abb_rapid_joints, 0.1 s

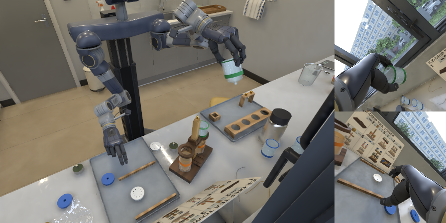R joints -53 21 78 110 5 -57 -29, 542 -277 120, 42 -5 -91, 90 -11 42, 78, tips 15 0 125, 24 93 125, 7 93 125, -9 40 66, -21 39 59. L joints 9 107 -60 55 31 -82 32, 710 106 536, 49 28 -83, -87 3 -50, 52, tips 15 -11 124, 24 -78 126, 7 -78 125, -10 -42 56, -22 -42 51. Torso joints 588. Base. Camera 1077 -365 800, -65 40 -64, 53 85 -1
T_ROB_R: MoveAbsJ [-52.7,21.3,77.7,109.8,5.3,-56.8,-29.2], vmax, fine, tool0;
T_ROB_R: g_MoveTo 77.5;
T_ROB_R: Set_thumb [15.5,0.2,124.6];
T_ROB_R: Set_index [24.1,92.6,125.2];
T_ROB_R: Set_middle [6.6,92.9,125.2];
T_ROB_R: Set_ring [-9.5,39.9,65.7];
T_ROB_R: Set_little [-21.4,38.6,59.1];
T_ROB_L: MoveAbsJ [8.6,107.3,-60.2,55.4,30.5,-81.7,32.4], vmax, fine, tool0;
T_ROB_L: g_MoveTo 51.7;
T_ROB_L: Set_thumb [15.0,-11.4,124.4];
T_ROB_L: Set_index [24.0,-78.0,125.6];
T_ROB_L: Set_middle [6.6,-78.3,125.4];
T_ROB_L: Set_ring [-10.0,-42.3,55.9];
T_ROB_L: Set_little [-21.9,-41.6,51.0];
Set_torso [587.8];
Set_base [0.0,0.0,0.0];

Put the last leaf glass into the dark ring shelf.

T_ROB_R: MoveAbsJ [-52.6,21.3,77.7,109.9,5.3,-56.9,-29.2], vmax, fine, tool0;
T_ROB_R: g_MoveTo 77.7;
T_ROB_R: Set_thumb [15.5,0.3,124.6];
T_ROB_R: Set_index [24.1,92.7,125.2];
T_ROB_R: Set_middle [6.6,93.0,125.2];
T_ROB_R: Set_ring [-9.5,39.9,65.8];
T_ROB_R: Set_little [-21.3,38.6,59.2];
T_ROB_L: MoveAbsJ [-1.1,107.8,-62.7,46.5,29.7,-78.8,32.6], vmax, fine, tool0;
T_ROB_L: g_MoveTo 37.3;
T_ROB_L: Set_thumb [16.9,-34.8,121.2];
T_ROB_L: Set_index [22.6,-66.1,124.0];
T_ROB_L: Set_middle [6.4,-67.3,122.9];
T_ROB_L: Set_ring [-10.4,-41.8,56.5];
T_ROB_L: Set_little [-21.1,-40.7,51.6];
